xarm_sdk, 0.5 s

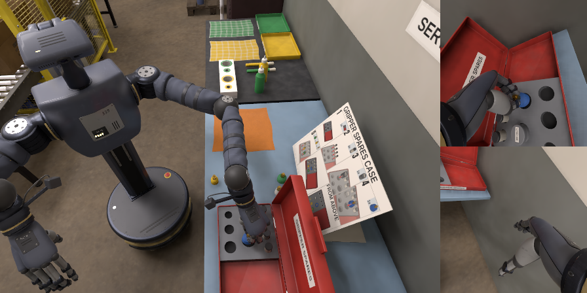R 515 -250 239, 0 0 -100, 100 0 0, 96, tips 15 -12 123, 21 106 124, 4 106 125, -13 107 122, -28 104 102. L 719 198 80, 0 0 -100, -99 12 0, 5, tips 15 -35 124, 23 -57 125, 6 -54 124, -10 -43 56, -22 -42 51. Base. Camera 897 -18 880, -52 35 -78, 60 80 -4
right.set_servo_cartesian([514.5, -249.7, 239.0, -180.0, 0.0, 90.0])
right.set_gripper_position(850)
right.move_thumb(14.9, -12.0, 123.1)
right.move_index(21.1, 105.6, 124.2)
right.move_middle(3.9, 106.3, 125.3)
right.move_ring(-12.5, 106.7, 121.6)
right.move_little(-28.1, 104.4, 102.2)
left.set_servo_cartesian([718.9, 197.6, 80.0, 180.0, 0.0, -96.7])
left.set_gripper_position(41)
left.move_thumb(15.1, -35.5, 124.0)
left.move_index(23.4, -56.6, 125.4)
left.move_middle(5.8, -53.5, 124.4)
left.move_ring(-9.9, -42.8, 55.6)
left.move_little(-21.8, -41.6, 50.7)
base.move(0.0, 0.0, 0.0)

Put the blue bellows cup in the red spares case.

right.set_servo_cartesian([514.6, -250.1, 238.9, -180.0, 0.0, 90.0])
left.set_servo_cartesian([720.0, 197.3, 68.9, 179.9, 0.1, -96.6])
left.set_gripper_position(0)
left.move_thumb(17.9, -44.0, 121.6)
left.move_index(21.8, -49.0, 122.5)
left.move_middle(5.7, -51.6, 123.5)
left.move_ring(-10.0, -42.6, 55.7)
left.move_little(-21.3, -41.4, 50.9)
